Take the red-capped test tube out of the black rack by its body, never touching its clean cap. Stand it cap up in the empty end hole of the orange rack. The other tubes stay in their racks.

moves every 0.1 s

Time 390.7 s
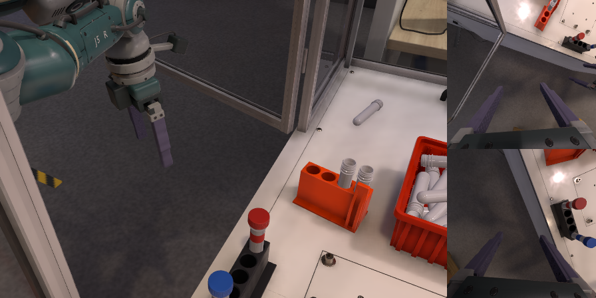C540 R472612385509599506558499418080e445547330 L480566456508599491495491400080e442530499

hold
R502501499500502498500
R506502497501504495500
R511504494502507492500
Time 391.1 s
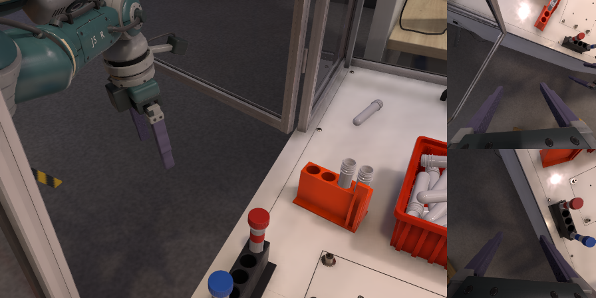C540 R474612384514599506554498416080e445546330 L480566456508599491495491400080e442530499

R516506491503510489500
R520507488503512487500
R522507486504512486500
R523507486504512485500
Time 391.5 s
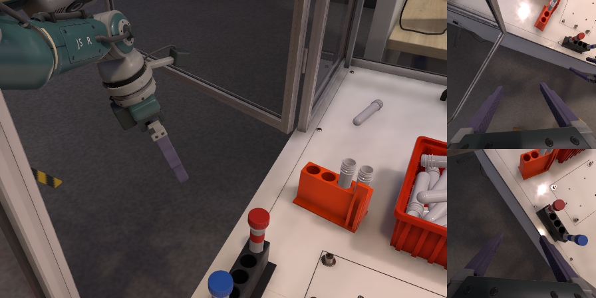C540 R482615379532594507539493408080e443539328 L480566456508599491495491400080e442530499

R523508485504513485476
R524508484503513486500
R524507484503512486500
R524508485503512485500
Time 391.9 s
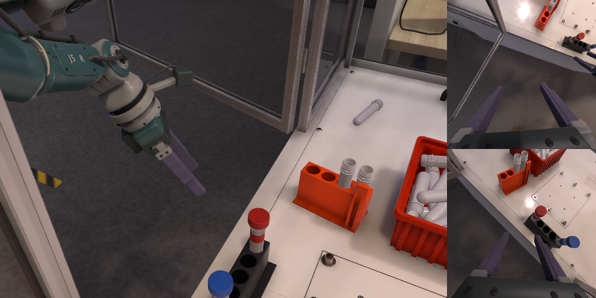C540 R491618374549587504522492403056e442538327 L480566456508599491495491400080e442530499

R523508485504513485500
R522508486504513485500
R521509487503513485500
R519509490503512486500
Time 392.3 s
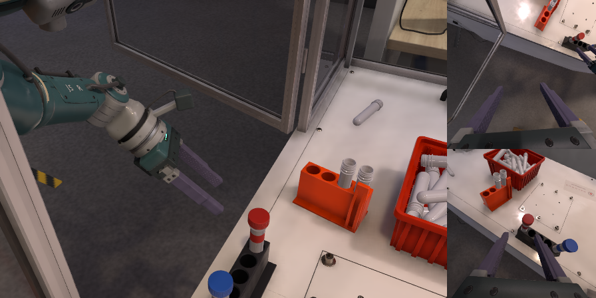C540 R500622368566575498503495400056e440545328 L480566456508599491495491400080e442530499

R517509492503512486500
R513507494502510489500
R508506496502507492500
R504503498501504495500
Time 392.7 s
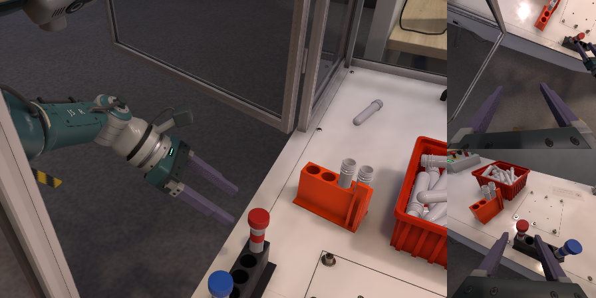C540 R505625365577563490488499401056e437556330 L480566456508599491495492400080e442530499

hold
hold
R502501500
R506508499500500498500
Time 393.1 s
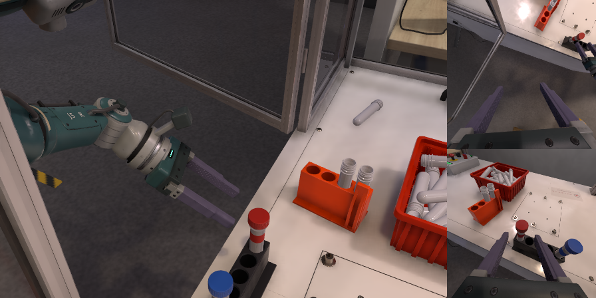C540 R506625365578562490487499401056e437558331 L480566456508599491495492400080e442530499

R511516498500500496500
R517524497499500495500
R520527497499500495500
R519524498
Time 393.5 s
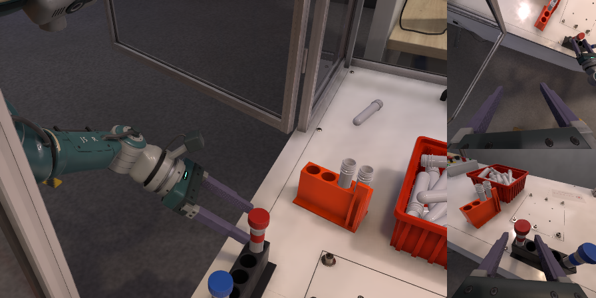C540 R513635364582557489487499401056e435567336 L480566456508599491495492400080e442530499

R516518498
R514512498
R511509498
hold
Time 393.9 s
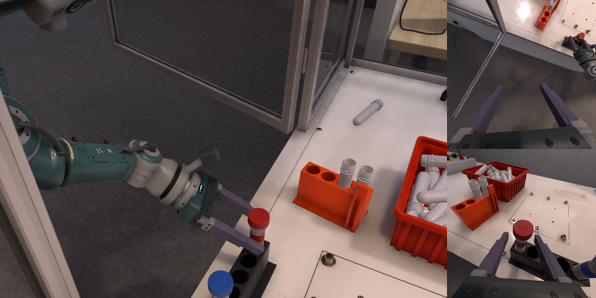C540 R518640363582556489487500401056e437572340 L480566456508599491495492400080e442530499

hold
R500500500
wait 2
R500500500500500499463
hold
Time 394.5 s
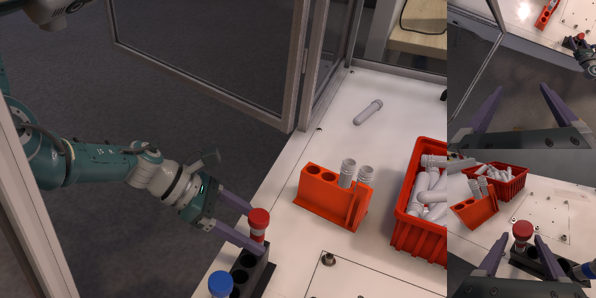C540 R518640363582556489487500401056e437572341 L480566456508599491495491400080e442530499

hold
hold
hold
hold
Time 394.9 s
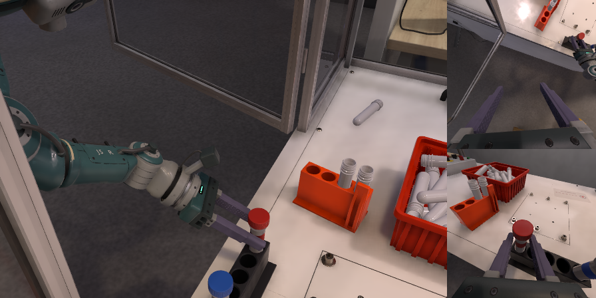C540 R518640363582556489487500401034e437572341 L480566456508599491495492400080e442530499

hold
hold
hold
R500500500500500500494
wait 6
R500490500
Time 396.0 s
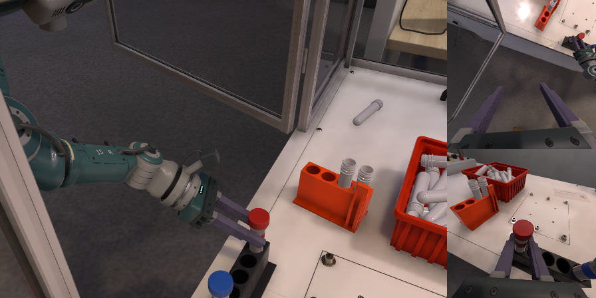C540 R518640363582556489487500401024e437572341 L480566456508599491495492400080e442530499

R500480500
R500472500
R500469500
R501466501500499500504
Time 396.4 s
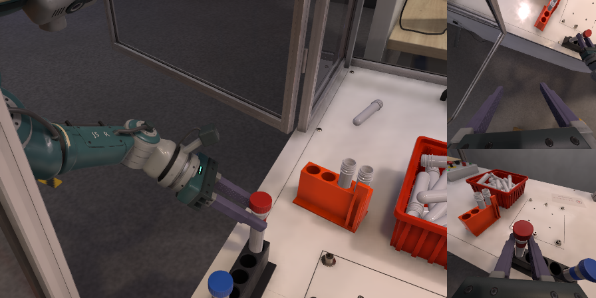C540 R518628363582556489487500401025e438565336 L480566456508599491495491400080e442530499

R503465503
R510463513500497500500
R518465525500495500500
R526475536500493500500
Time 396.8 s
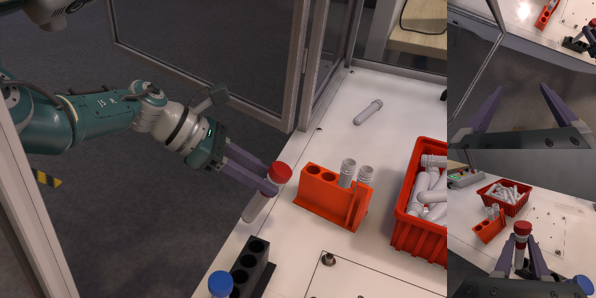C540 R523614370582556493492499400025e441558333 L480566456508599491495491400080e442530499

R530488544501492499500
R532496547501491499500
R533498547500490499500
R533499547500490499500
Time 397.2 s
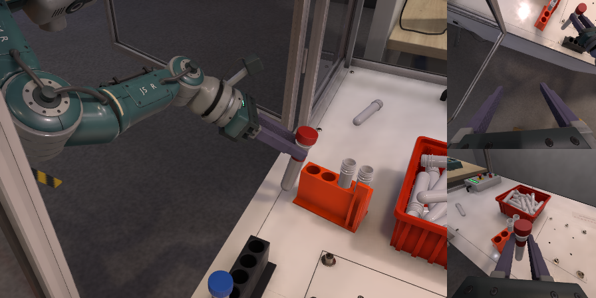C540 R536612389583556504505499400024e450567344 L480566456508599491495492400080e442530499

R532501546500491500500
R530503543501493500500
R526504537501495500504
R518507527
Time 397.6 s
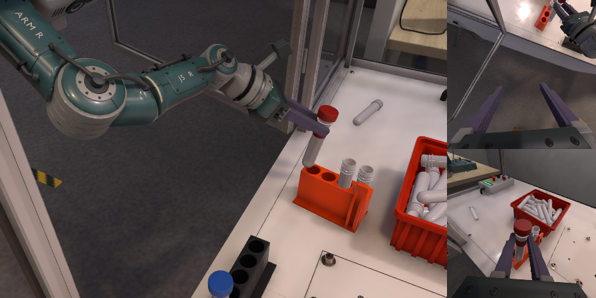C540 R548613406582556511514500401024e459570358 L480566456508599491495492400080e442530499

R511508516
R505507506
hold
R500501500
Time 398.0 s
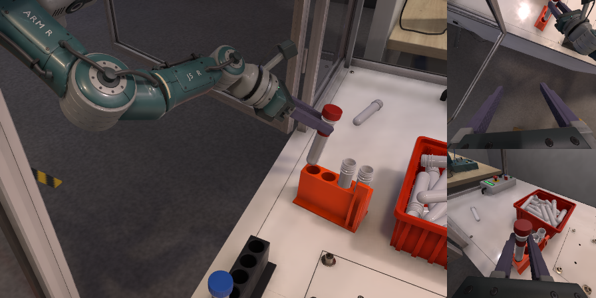C540 R550615408582556512514500401024e461571364 L480566456508599491495492400080e442530499

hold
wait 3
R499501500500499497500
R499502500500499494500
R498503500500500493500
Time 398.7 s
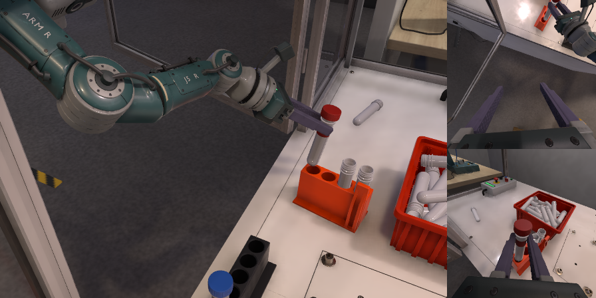C540 R550616408584552512515500401024e459572364 L480566456508599491495491400080e442530499

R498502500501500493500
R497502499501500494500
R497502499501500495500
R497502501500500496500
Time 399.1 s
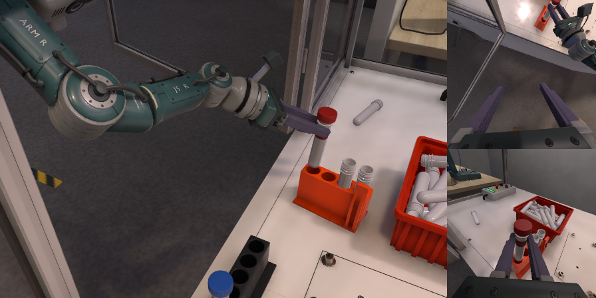C540 R549616408588545513514500401024e456575364 L480566456508599491495491400080e442530499

R498503500500500496500
R498503500500500496500
R498505499501500496500
R499508500
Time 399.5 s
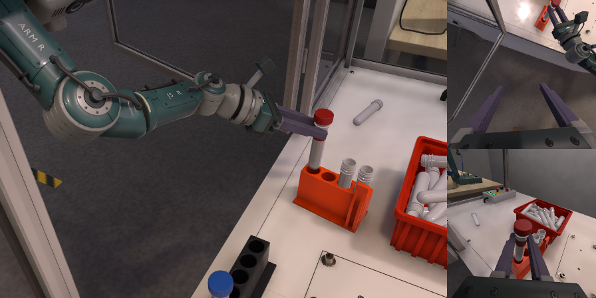C540 R548618408590541513514499401024e454578364 L480566456508599491495491400080e442530499

R499512500500500499500
R500514500
R500516500
R500519500
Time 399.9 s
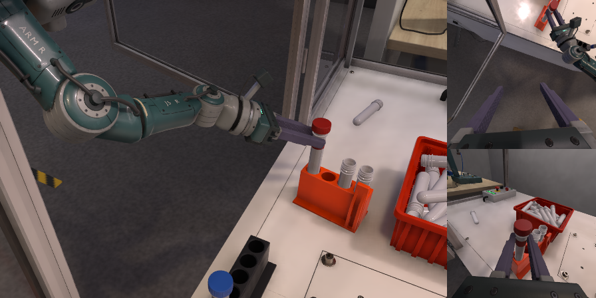C540 R548623408591539513514499401024e453580368 L480566456508599491495492400080e442530499

R500522500
R500524499
R500524500
R500519500
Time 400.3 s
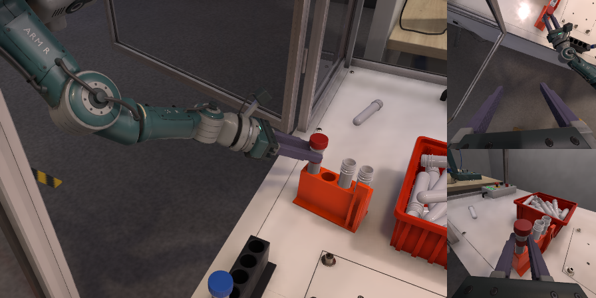C540 R548633408591539513515499401024e452582375 L480566456508599491495492400080e442530499

R500514500
R500509500
R499507500
hold
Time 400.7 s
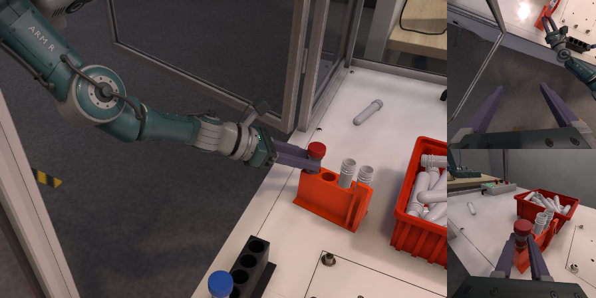C540 R547637408591539513514499401024e453582379 L480566456508599491495492400080e442530499

R500501500
hold
hold
R500501500500500500524
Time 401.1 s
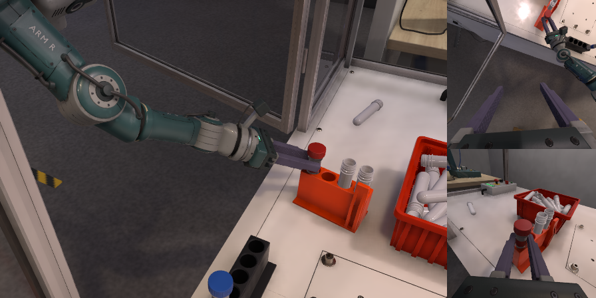C540 R548638408591539513514499401024e453582379 L480566456508599491495491400080e442530499

hold
hold
hold
hold
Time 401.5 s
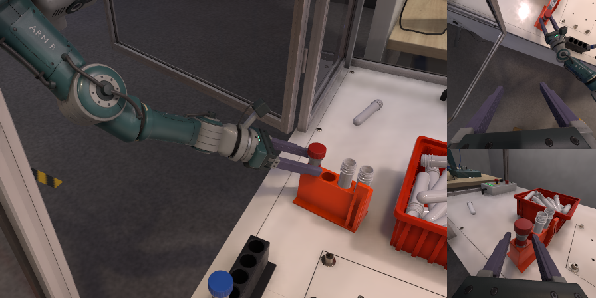C540 R548638408591539513515499401046e453582379 L480566456508599491495491400080e442530499

R500499500
R499499500
R491496498
R481491497
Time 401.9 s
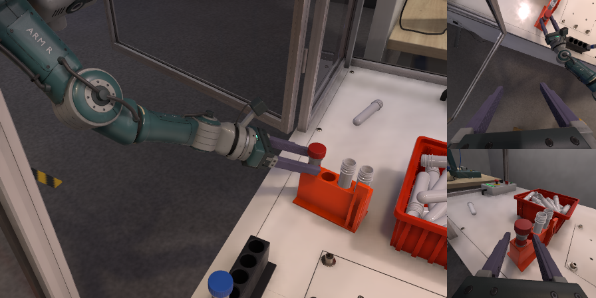C540 R545637408591539513514499401048e452582377 L480566456508599491495492400080e442530499

R468486495
R462481495
R462475495
R467471495
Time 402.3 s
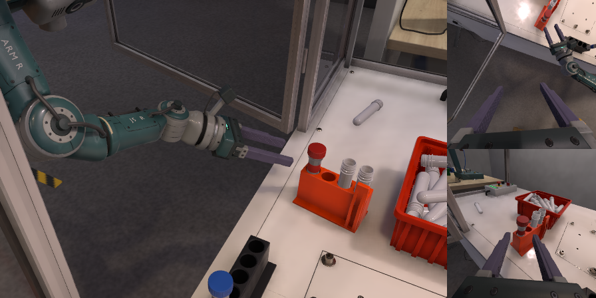C540 R531628406591540513515499401048e441584362 L480566456508599491495491400080e442530499

R475474496
R484482498
R493490499
hold
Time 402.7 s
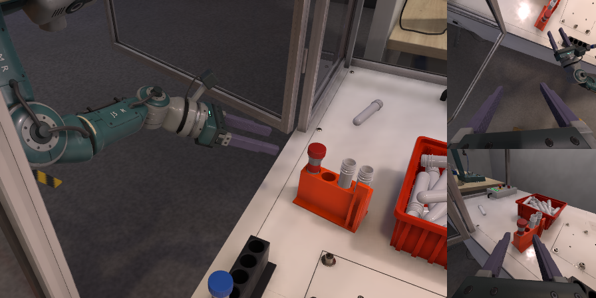C540 R525622405591539513515499401048e438582354 L480566456508599491495491400080e442530499

hold
hold
hold
hold
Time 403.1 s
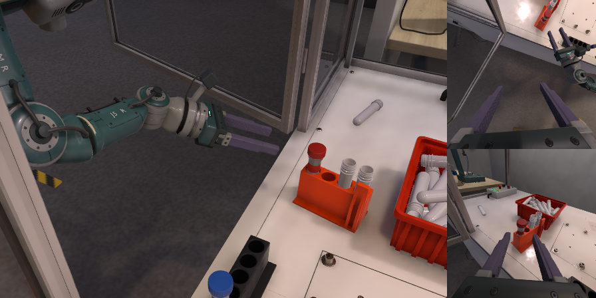C540 R525622405591539513514499401048e438582354 L480566456508599491495492400080e442530499

hold
hold
hold
hold
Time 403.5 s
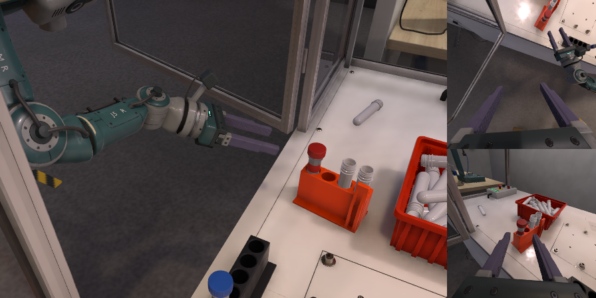C540 R525622405591539513514499401048e438582354 L480566456508599491495492400080e442530499

done
